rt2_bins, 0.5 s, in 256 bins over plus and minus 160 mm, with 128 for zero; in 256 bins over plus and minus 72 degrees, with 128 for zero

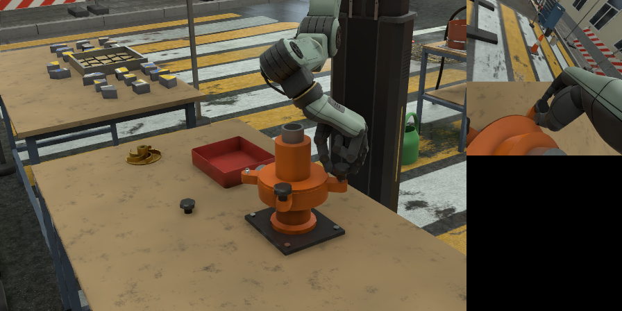R 586 324 946, 0 1 -100, -46 89 0, 20, tips 20 29 148, 20 82 150, 8 54 76, -13 52 68. Base. Camera 1483 852 1440, -66 -62 -41, -67 74 -5

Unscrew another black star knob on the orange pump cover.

0 128 128 132 128 128 172 245 128 128 128 128 128 128 128 128 128 128 128 128 128 128 128
